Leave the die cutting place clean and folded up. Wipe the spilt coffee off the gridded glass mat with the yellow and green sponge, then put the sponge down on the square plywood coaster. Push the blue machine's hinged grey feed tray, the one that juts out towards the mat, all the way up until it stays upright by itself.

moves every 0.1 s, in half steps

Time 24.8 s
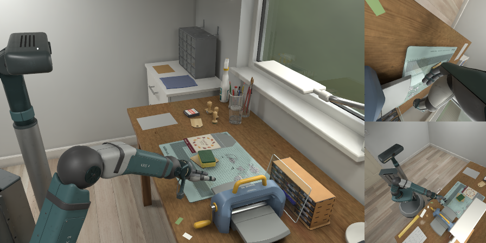C528 R520684483591537520463548580043t515519624i521576625m504580625e438602393

R504504474m500501500
R502502490496500500500
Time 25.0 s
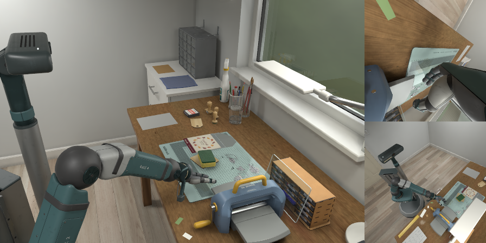C528 R521684481591536520463550579053t515513624i521581625m504582625e437601392

R502500498498500500500
hold
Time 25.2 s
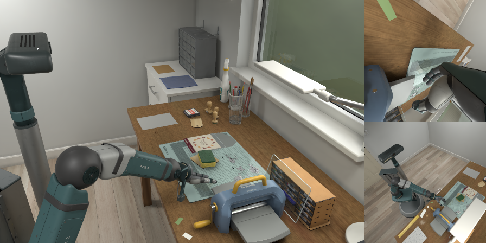C528 R521684481591536520463550578055t515512624i521582625m504582625e437601392

hold
Rt510505501i500507500m500503501
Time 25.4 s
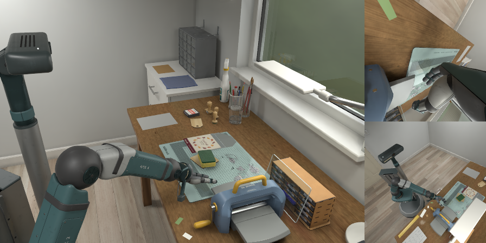C528 R521684481591536520463550578056t515512625i521583625m504582625e437601392

Rt538524496i501520498m500517502
Rt553548481i504542487m500543496
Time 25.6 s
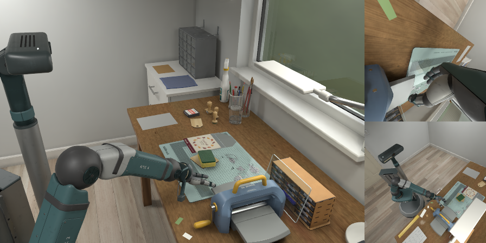C528 R521684481591536520463550578056t540524624i522597624m504593627e437601392

Rt542566463i505549475m500560482
Rt506570454i504534479m500550476
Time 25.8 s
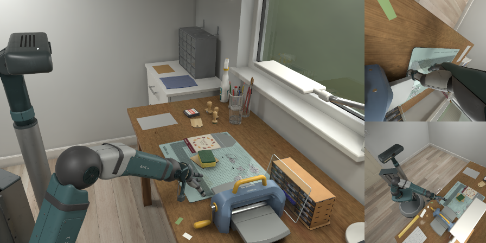C528 R521684481591536520463550578051t574567600i525631609m504636617e437601392

Rt487549465
Rt489521484i501507493m500507494
